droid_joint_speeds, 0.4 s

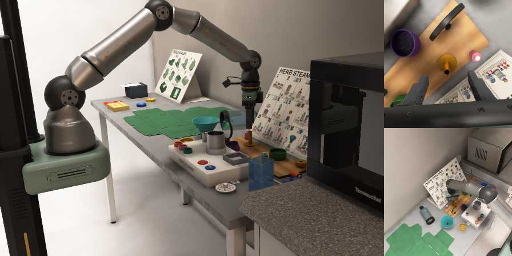R joints -4 50 -11 75 10 57 31, 672 -23 93, -1 0 -100, 64 77 0, 67. Torso joints 541. Base. Camera -117 -1217 491, 40 87 -28, 90 -43 -4

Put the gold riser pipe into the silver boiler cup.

[0.01, 0.06, 0.01, 0.01, 0.01, -0.06, -0.01, 0.74, 0.000, 0.000, 0.000, 0.000]
